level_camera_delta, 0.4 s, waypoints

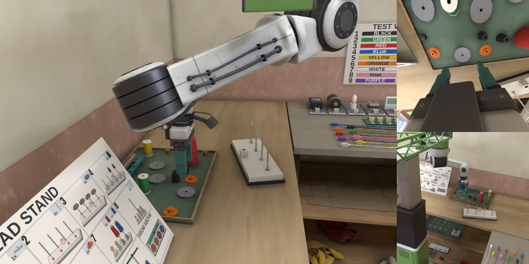R -59 437 839, 0 100 0, 17 0 99, 66. Base. Camera 548, -2 38 93, 100 4 0

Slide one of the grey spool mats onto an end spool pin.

R500590501500500500500 B500500500
